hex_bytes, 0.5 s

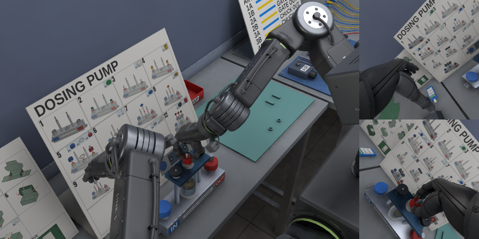R 6 753 713, 0 100 0, -90 0 44, 18, tips 13 24 104, 20 54 105, 5 54 105, -8 34 51, -18 33 46. L -140 632 524, 0 100 0, 76 0 -65, 81, tips 13 10 103, 18 -89 104, 3 -90 105, -11 -90 102, -24 -88 86. Base. Camera 934, -1 66 75, 100 2 0

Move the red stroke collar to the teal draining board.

6E17FF504800800800F788008008008008008008008008008018067EE7FA8137DE800800800800800800000800800800800800800800800800800800800800800800800800800
